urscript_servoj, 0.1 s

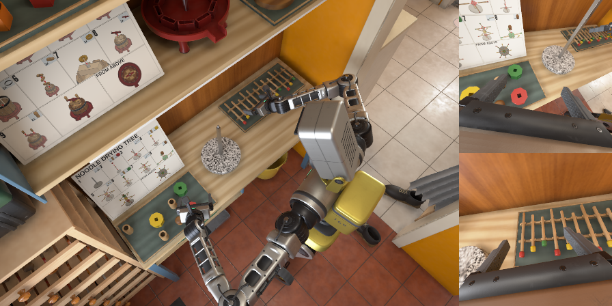R joints 63 58 -86 109 20 -55 -102, 550 -261 128, 76 -4 -65, -6 -100 -1, 110. L joints 58 93 -74 118 -67 29 -37, 428 307 208, 56 -53 -64, -69 -73 1, 110. Torso joints 480. Base. Camera 41 527 1471, 29 -33 -90, -78 -62 -2
servoj([1.0967, 1.0074, -1.4993, 1.8958, 0.3503, -0.9685, -1.7858]) # right
rq_move(0) # right
servoj([1.0041, 1.6311, -1.2829, 2.0642, -1.1757, 0.5115, -0.6378]) # left
rq_move(0) # left
set_torso([0.480])
set_base([0.000, 0.000, 0.0000])

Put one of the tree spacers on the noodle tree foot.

servoj([1.1005, 0.9339, -1.4829, 1.8212, 0.3393, -1.0485, -1.7381]) # right
servoj([0.9416, 1.5562, -1.3240, 1.9387, -1.2932, 0.3853, -0.5387]) # left
set_base([0.000, 0.000, 0.0004])
